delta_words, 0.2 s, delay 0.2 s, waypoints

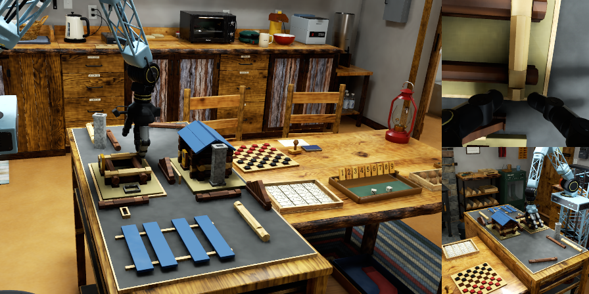R -248 616 1547, -4 100 0, -38 -2 93, 31, tips 0 -28 175, 30 125 157, 0 26 178, -30 124 157. Camera 1564, 2 36 93, 100 -7 0

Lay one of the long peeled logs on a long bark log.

R right 30 up 75 near 28 cw 9 open 5t500497500i500500501m500503500r500500500
